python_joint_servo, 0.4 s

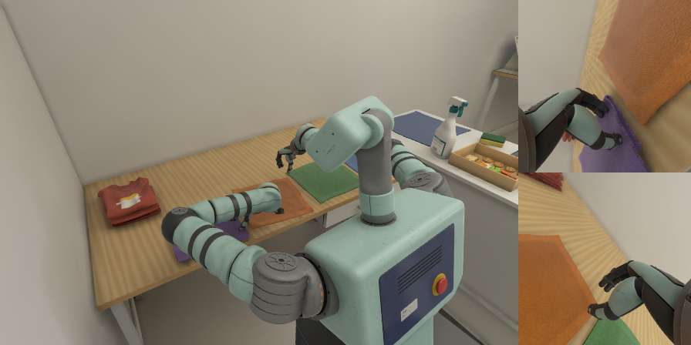R joints 78 59 -48 102 79 -91 79, 638 -178 882, 6 1 -100, 99 10 6, 33, tips 13 16 105, 18 62 106, 4 62 105. L joints 95 41 -83 110 82 -124 121, 553 93 800, 9 44 -90, -99 8 -6, 42, tips 13 -13 104, 18 -67 105, 3 -67 105. Torso joints 131. Base. Camera -162 439 1523, 71 -44 -55, -55 -83 -4
right.servo_j([1.369, 1.027, -0.831, 1.783, 1.379, -1.596, 1.380])
right.gripper.move(0.033)
right.move_thumb(0.013, 0.016, 0.105)
right.move_index(0.018, 0.062, 0.106)
right.move_middle(0.004, 0.062, 0.105)
left.servo_j([1.659, 0.715, -1.447, 1.919, 1.429, -2.164, 2.111])
left.gripper.move(0.042)
left.move_thumb(0.013, -0.013, 0.104)
left.move_index(0.018, -0.067, 0.105)
left.move_middle(0.003, -0.067, 0.105)
torso.move(0.131)
base.move(0.000, 0.000, 0.000)

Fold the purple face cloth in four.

right.servo_j([1.370, 1.026, -0.832, 1.781, 1.379, -1.596, 1.379])
right.gripper.move(0.034)
right.move_thumb(0.013, 0.015, 0.105)
left.servo_j([1.653, 0.717, -1.449, 1.920, 1.419, -2.160, 2.109])
left.gripper.move(0.039)
left.move_thumb(0.012, -0.015, 0.104)
left.move_index(0.018, -0.064, 0.105)
left.move_middle(0.003, -0.064, 0.105)
